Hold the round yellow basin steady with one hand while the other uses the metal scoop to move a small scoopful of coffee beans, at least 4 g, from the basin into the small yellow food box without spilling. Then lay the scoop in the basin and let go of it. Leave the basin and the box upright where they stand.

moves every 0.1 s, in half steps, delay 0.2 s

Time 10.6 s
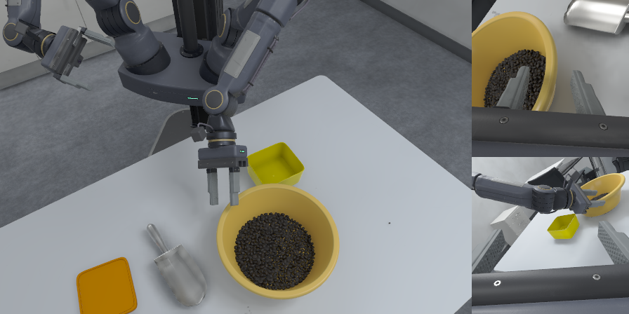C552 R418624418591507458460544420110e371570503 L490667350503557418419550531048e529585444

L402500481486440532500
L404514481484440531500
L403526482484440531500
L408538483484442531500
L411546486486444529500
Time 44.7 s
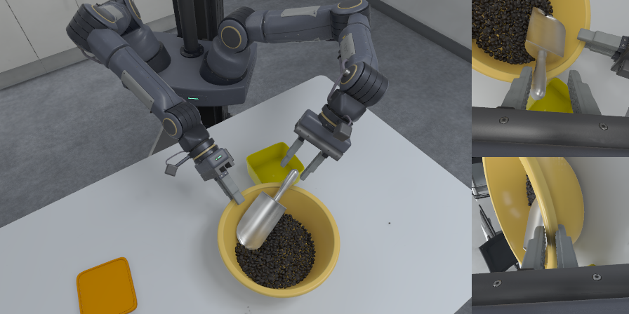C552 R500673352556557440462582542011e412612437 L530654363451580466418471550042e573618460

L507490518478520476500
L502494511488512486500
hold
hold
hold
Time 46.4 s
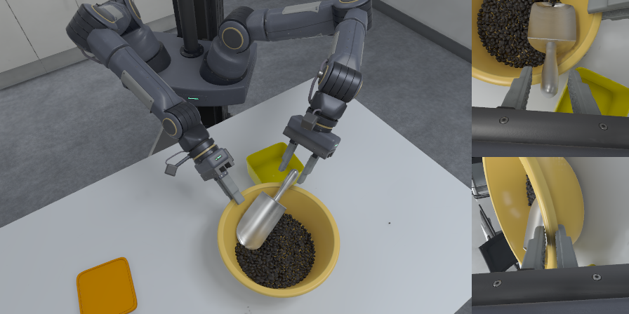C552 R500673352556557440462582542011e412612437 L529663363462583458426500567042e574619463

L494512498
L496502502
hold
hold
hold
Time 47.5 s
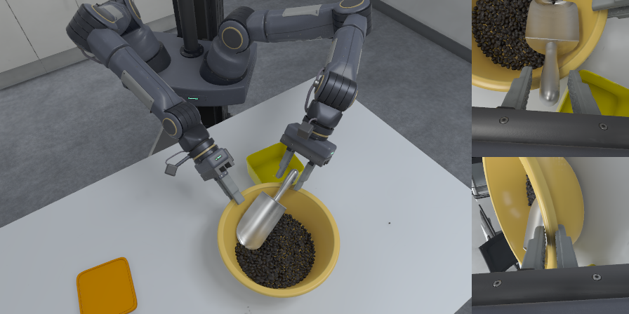C552 R500673352556557440462582542011e412612438 L528667362463583458426500567042e574621461

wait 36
L498498503500502500460
L498498503500502500460
L499498502500500500460
hold
hold
L499498502500500500473
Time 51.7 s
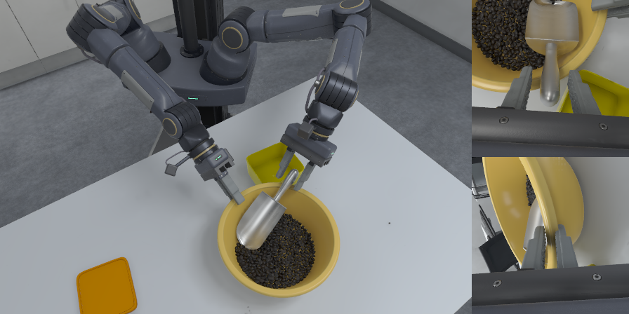C552 R500673352556557440462582542011e412612437 L528667362462583459426500567035e574622461

hold
hold
L499484504
L499462504
L499436502503498502500
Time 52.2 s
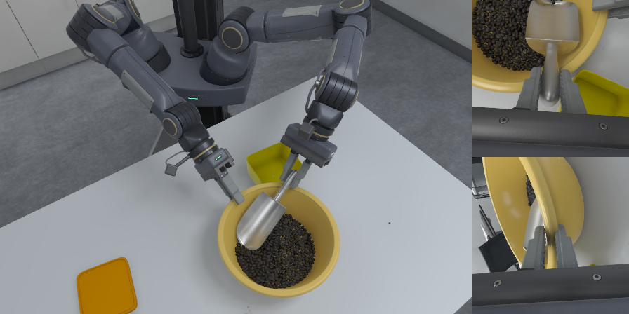C552 R500673352556557440462582542011e412612437 L528667362462583459426500567021e574622461

L498418499507492508500
L498422496516484515500
L499444494529476524500
L499462492536470532500
L499468492539468534500
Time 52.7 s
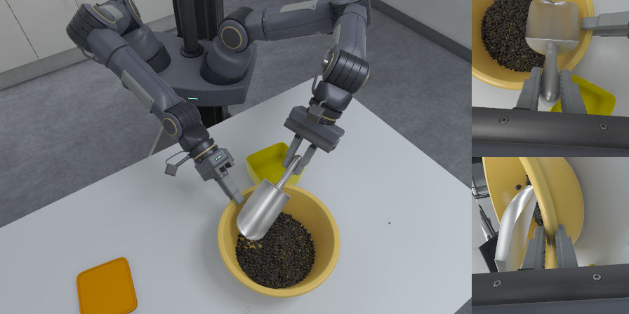C552 R500673352556557440462582542011e412612437 L528650361459584464421488560021e570615457

L499468492539468534500
L500466490539468534500
L500468490538468533500
L499470492534470531500
L499472494530474527500
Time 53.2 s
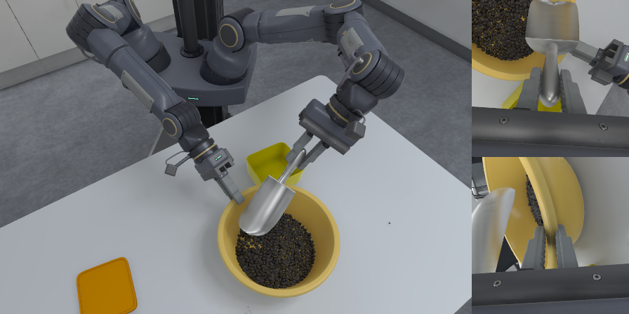C552 R500673352556557440462582542011e412612438 L528642358441578479420445523021e564617445

L499478494523482520500
L500486497513488512500
L497494500506494505500
hold
hold
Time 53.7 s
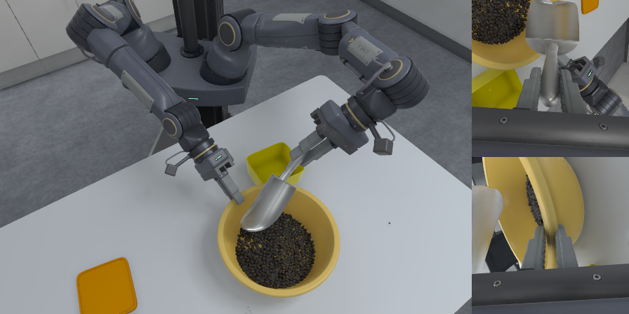C552 R500673352557557440462582542011e412612438 L528637356430570484430429495021e561618441

hold
L494524505499500502500
L488556506e526536515
L485578506499498502500e534554515
L484584505499496502500e532556517
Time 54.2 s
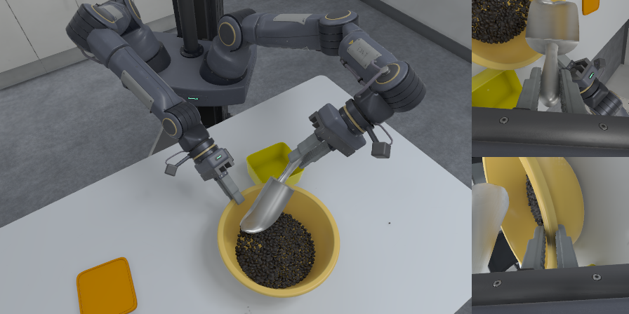C552 R500673352556557440462582542011e412612438 L527643357430570484430429495021e563621442

L488574506
L494556505499498502500
L496542499496492505500
L498530493493486510500
L497520490492484514500
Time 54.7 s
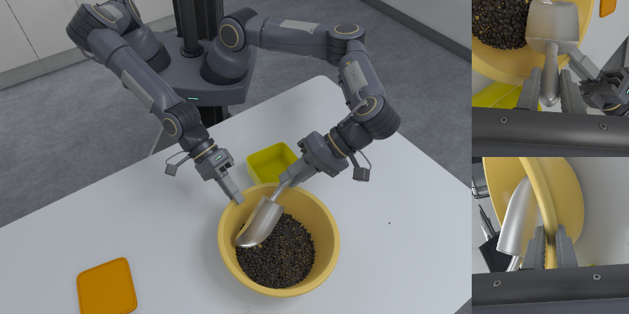C552 R500673352556557440462582542011e412612438 L525660357430569481431428493021e569631446

L498516489490482513500
L499512484493478510500
L502506484495476506500
L503502482496474502500
L509502482497474500500
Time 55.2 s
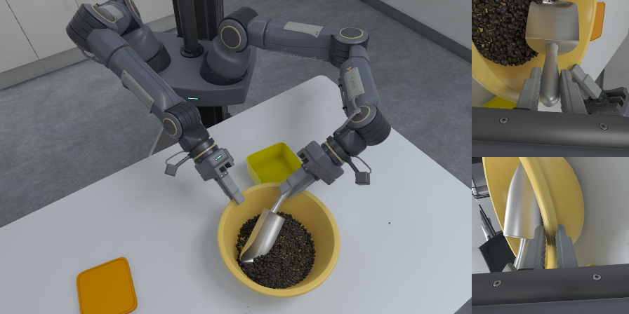C552 R500673352556557440462582542011e412612437 L525666353428559463441420487021e575638453

L515500484497474500500
L521498488498474499500
L526496495500476497500
L528494499502480494500
L530494503501486488500
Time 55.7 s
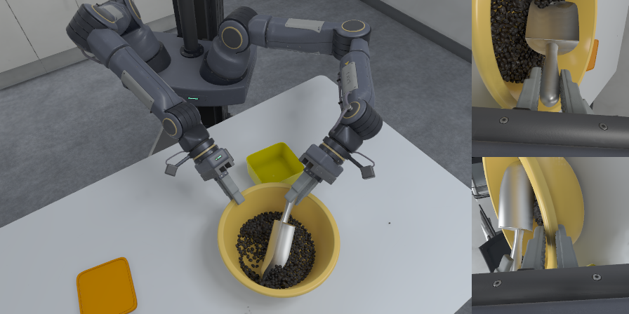C552 R500673352556557440462582542011e412612437 L529666349438558447446420476021e576635457

L529492504503492482500
L522490507503498480500
L512490507504504475500
L505492506500510470500
L500492507497516468500
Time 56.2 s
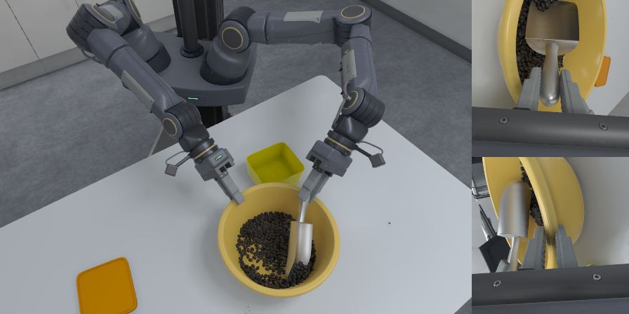C552 R500673352556557440462582542011e412612437 L536665350452568445436430470021e575625460

L496496509494518465500
L491496508490520463500
L488496509489522462500
L490494510488522463500
L487492510485520464500
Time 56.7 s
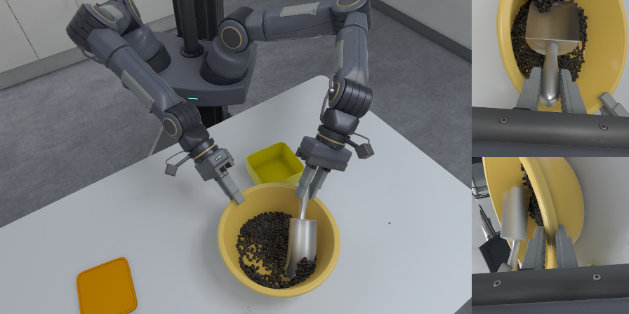C552 R500673352556557440462582542011e412612437 L535664351468579447412455486021e571616459

L484490511482520464500
L484488511480520463500
L487490510481520466500
L489492514476520469500
L492498517470518473500
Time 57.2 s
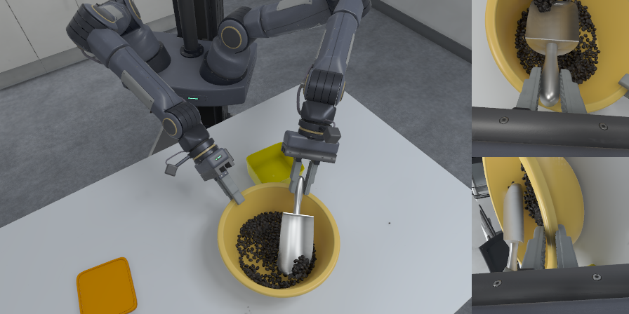C552 R500673352556557440462582542011e412612438 L532663353483578440402483507021e569608461

L494500518468518476500
L497500518466518479500
L500500517465516486500e503490532
L498498516466514495500e535538534
L498494513465512504500e570598537
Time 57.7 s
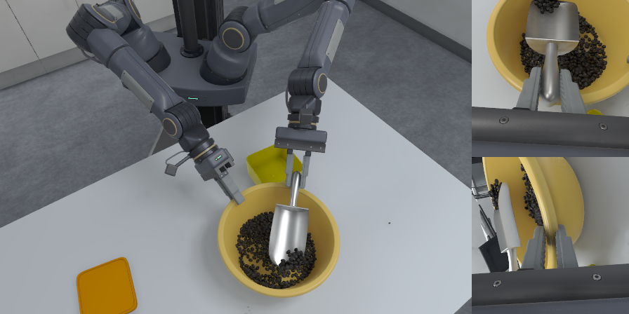C552 R500673352556557440462582542011e412612437 L531663357488562423403511524021e566600470

L502484511460510513500e581642546
L501478508460508517500e569668542
L501478506458508519500
L499480502462508517500
L500484497470504513500
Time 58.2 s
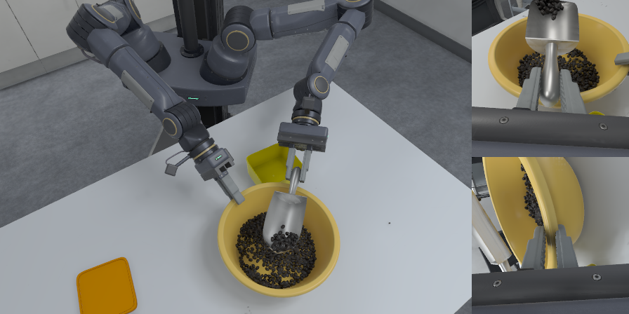C552 R500673352557557440462582542011e412612437 L531660360474527407405511529021e584636482

L497488498482502507500
hold
L499496502497500500500
L499498502
hold
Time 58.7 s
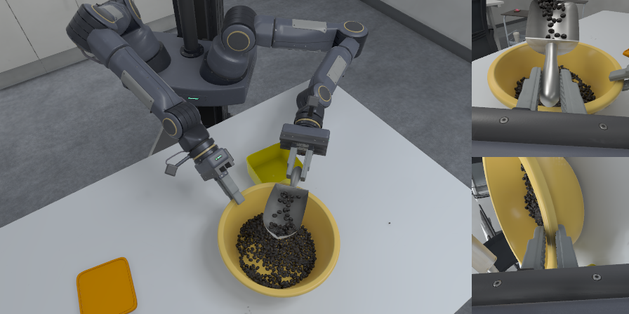C552 R500673352557557440462582542011e412612437 L531658359471513405405509530021e585652484

hold
hold
hold
hold
hold
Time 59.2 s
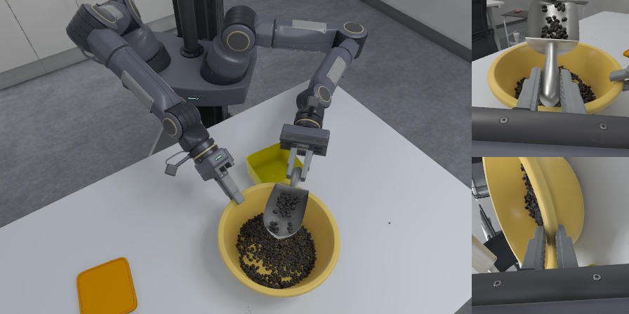C552 R500673352557557440462582542011e412612437 L531658359471512405405509530021e585653484

hold
hold
hold
hold
L508488523501508498500
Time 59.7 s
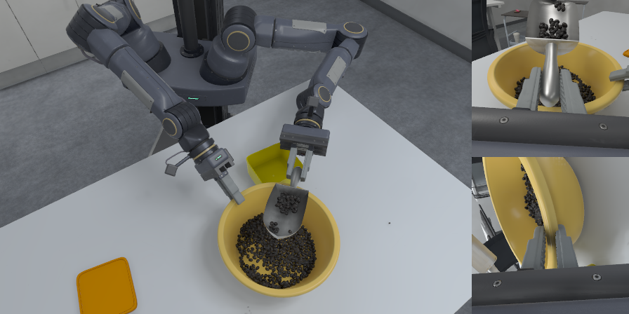C552 R500673352557557440462582542011e412612437 L531658359471512405405509530021e585653484

L518480549505516496500
L530474570511520496500
L532476577512522494500
L536482579512524494500
L536492579514526495500
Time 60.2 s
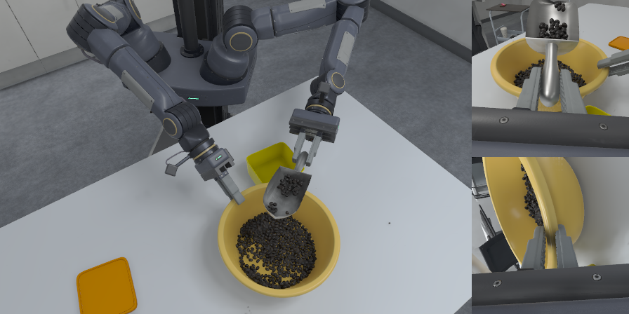C552 R500673352556557440462582542011e412612437 L536654372459520411410510543021e580620497

L532504574514524495500
L532512574511522496500e468454519
L532520571511520496500e482478517
L530526567511520496500e492492511
L528530563511520496500e498500506
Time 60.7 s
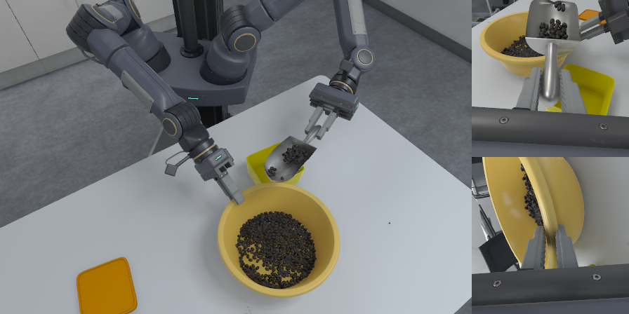C552 R500673352556557440462582542011e412612437 L545655390444531423421508561021e569599503

L527532560510518497500e504506505
L522530551507516498500e508510503
L517526540507512498500e507510500
L508514523504508498500
L501502508
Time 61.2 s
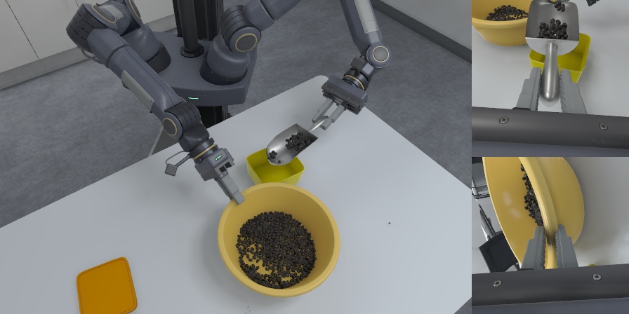C552 R500673352556557440462582542011e412612437 L552663405433539436432504574021e568598505

hold
L499498502
hold
hold
L500488500503500490500
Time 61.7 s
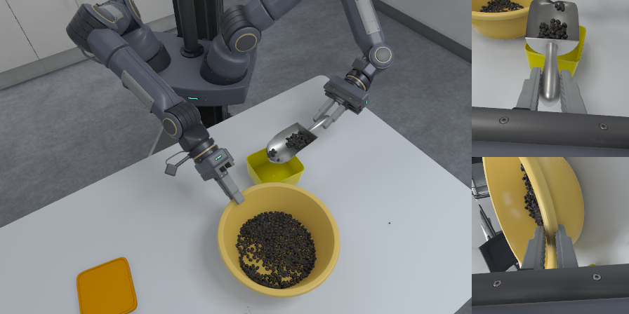C552 R500673352556557440462582542011e412612437 L552665407432541439434504575021e568599505

L503480500506502475500
R498498503 L500472497509504462500
L498466493512504454500
L492466491513502452500e385402444
L484468491510504453500e366408432
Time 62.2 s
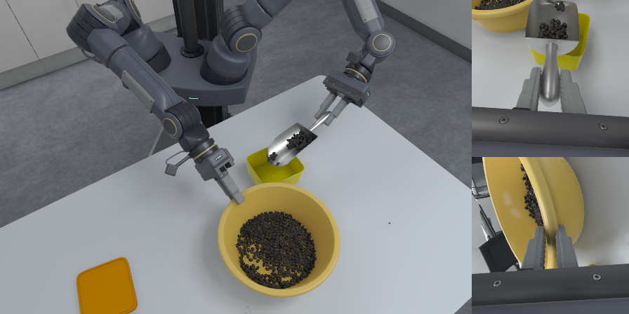C552 R500673352556557440462582542011e412612437 L553660406445561444438515577021e556584500

L483474490505508454500e370430437
L486478489497512458500
L490482490486514462500
L493488492480518467500e443484490
L495490494478520469500e466490505
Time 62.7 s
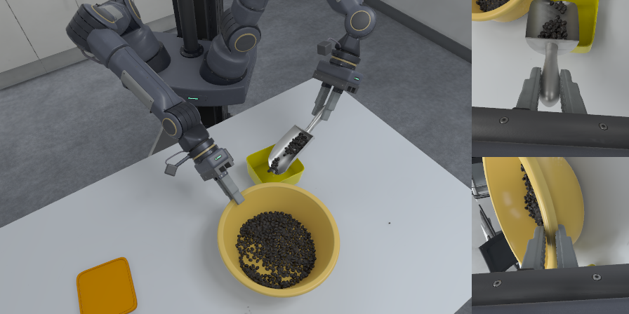C552 R500673352556557440462582542011e412612437 L550654402468579448452534581021e528568487

L492488494478520469500e474492508
L492490494478520469500e469492504
L491490496477522470500
L492492497474522471500
L493494500470524470500
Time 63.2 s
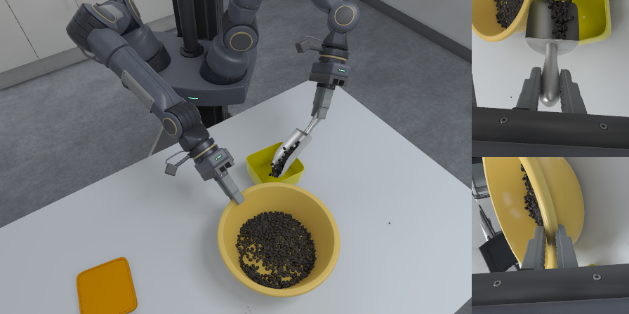C552 R500673352556557440462582542011e412612437 L548652400481575436484562577021e515565486

L493496502470526470500
L495498504467528470500
L495498504466530469500
L495498504467530470500
L492498507467530470500
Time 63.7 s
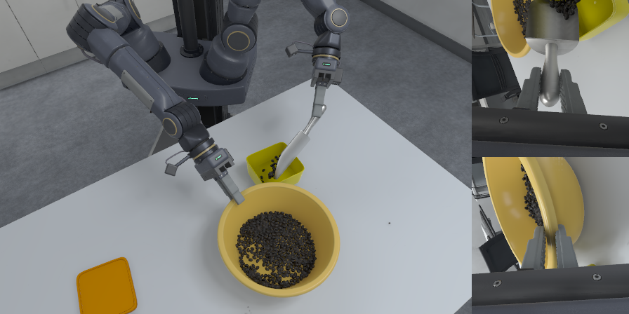C552 R500673352556557440462582542011e412612437 L547651400483559421521581555021e516565488

L489498512467530470500
L489498514466528472500
L490498513468528473500
L493498510472522477500
L493498510477518480500
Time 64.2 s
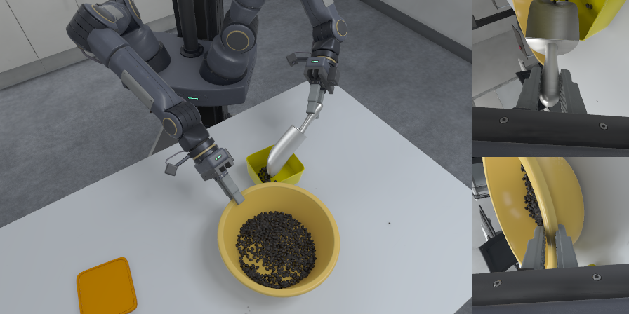C552 R500673353556557440462582542011e412612437 L545651402475541412550583525021e523566488

L495498506488510489500
hold
hold
hold
hold
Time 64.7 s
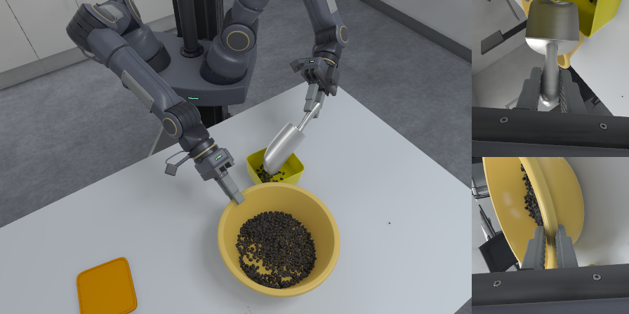C552 R500673353556557440462582542011e412612437 L544651403469533411561579508021e529568487

hold
hold
L499494502
L498476499507494508500
L498454493516486515500
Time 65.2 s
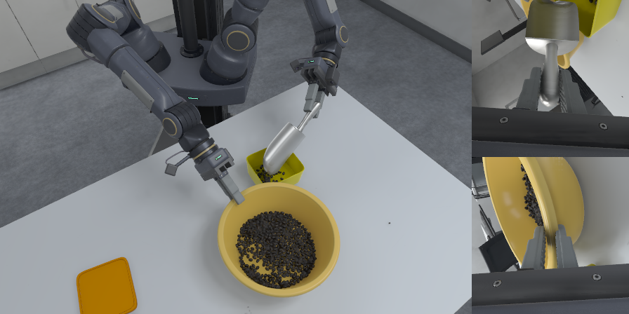C552 R500673353556557440462582542011e412612437 L544651403469533411561579508021e529568487

L500434487526478522500e400476507
L506428485531472528500
L520448477535470534500
L531474468536472539500
L539496462536472542500
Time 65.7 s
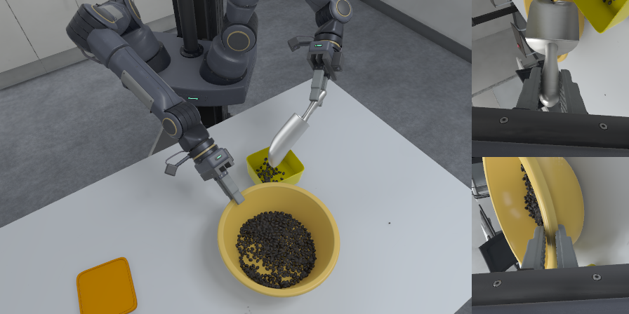C552 R500673353556557440462582542011e412612437 L545638400477548415542583535021e510564488

L535506456539472542500
L523508450537472540500
L512506447534474538500
L503504440534474538500
L496504435534474538500
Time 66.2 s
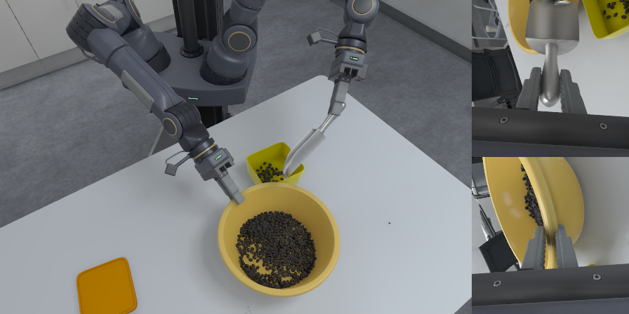C552 R500673353556557440462582542011e412612437 L554639386475568432496570571021e529568487

L485506426537472538500
L475508416540472540500
L463508410539472542500
L450508400539470542500
L444520405534474535500
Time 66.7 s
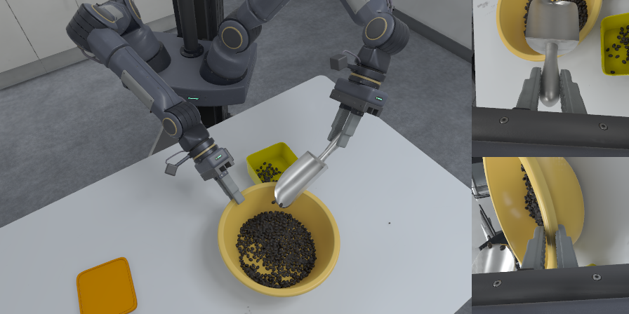C552 R500673353557557440462582542011e412612438 L549641364462578451457532584021e553585469

L447548420526482529500
L463572450512488521500
L478584476503494512500
L488578493498498506500
L494564498
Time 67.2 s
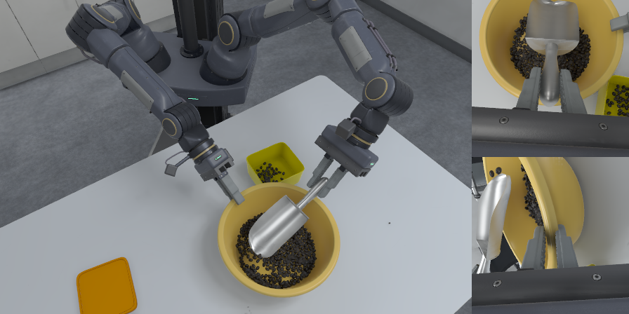C552 R500673352557557440462582542011e412612438 L539654346451577460441504581021e554600448

L497548500497500500500
L499534502
L498522503
L498508503
hold
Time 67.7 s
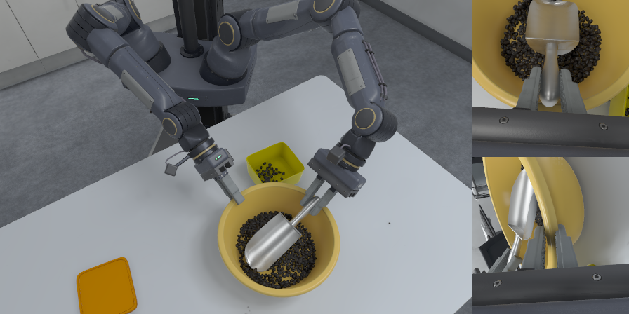C552 R500673352556557440462582542011e412612438 L537669345450576459441504580021e557606445

hold
hold
hold
L499498502
hold
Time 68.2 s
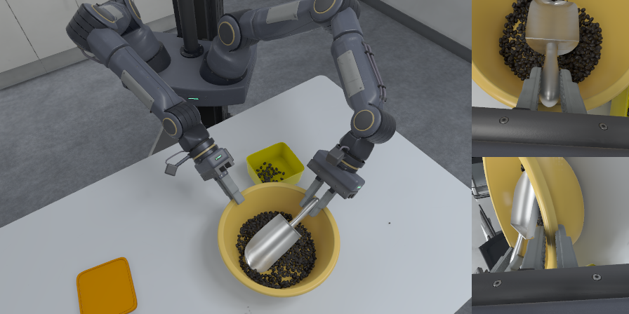C552 R500673352556557440462582542011e412612438 L537670346450576459441504580021e557606445

hold
hold
hold
hold
R498498503500500500537 L499496502500500500519
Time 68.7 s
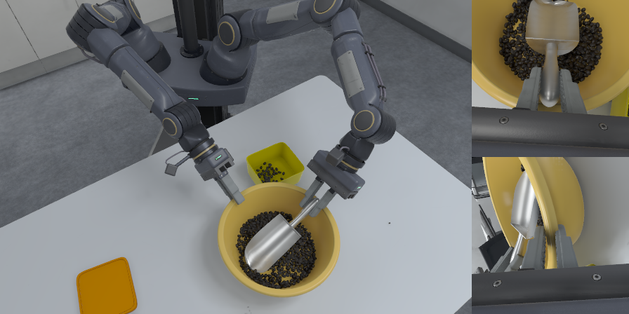C552 R500673352556557440462582542011e412612438 L537670345450576459441504580021e557606445

hold
hold
hold
hold
hold
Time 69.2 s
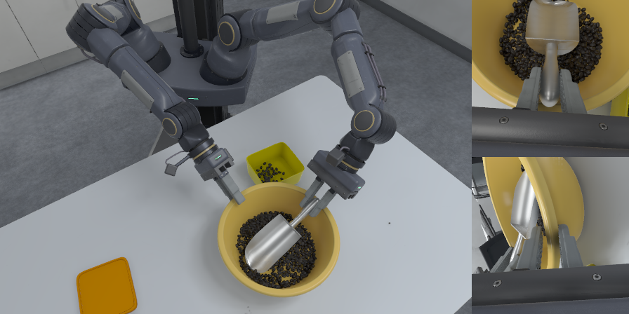C552 R500673353556557440462582542033e412612438 L537670345450576460441504580035e557606445

R500498503
hold
R495496506 L501494506
R484484518 L510476513
R470468533 L522456521
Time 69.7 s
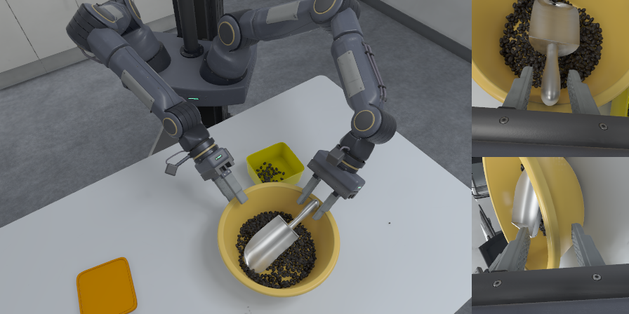C552 R499673353556557440462582542048e412611438 L538670346450576459441504580040e557606445

R460458543 L530442527500500500500
R454454551 L526440529498500499500
R443444560496498502500 L500436530492498497500e498460543
R434436568490494503500 L465444534483494492500e489440562
R426436572485490504500 L424466531475490486500e474428568
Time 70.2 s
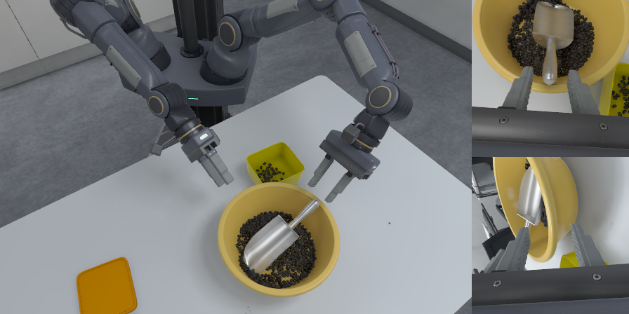C552 R490663362556556440462583542048e406599445 L543658351450576458440505580040e557601450

R420444570476484505500 L395492526471490486500
R417450568467480508500 L383514522469490484500
R422458561464478508500 L389530524469490484500
R436466549468480506500 L395540524471490486500
R452478534476486505500 L403546520472490487500
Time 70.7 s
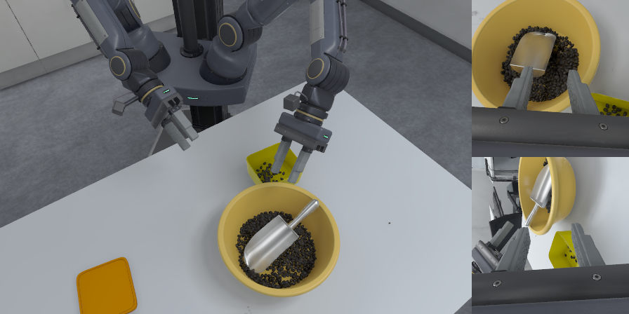C552 R468647382563544436453587514048e394575471 L517655358465567435436534569040e548582467

R477490518488492503500 L424540515477492490500
R494496505 L448528513485494494500
L475512506492498497500
hold
R500498503
